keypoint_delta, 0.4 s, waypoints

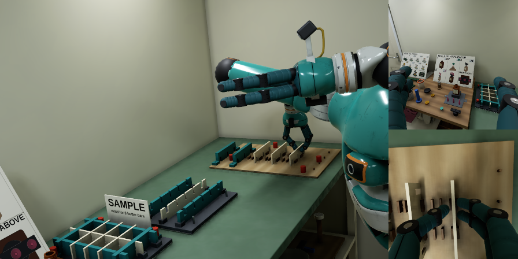R 324 545 1671, 11 98 18, 85 0 -52, 11, tips 0 -15 146, 12 13 146, -12 14 146. L 51 134 734, -98 7 21, 21 8 97, 126, tips 0 75 145, 12 -74 147, -12 -74 147. Base. Camera 1394, -3 25 97, 99 11 0

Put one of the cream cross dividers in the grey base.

R502500500506501494489501505t500505500i500496501m500496500 L501499499499501500499501500 B500500500
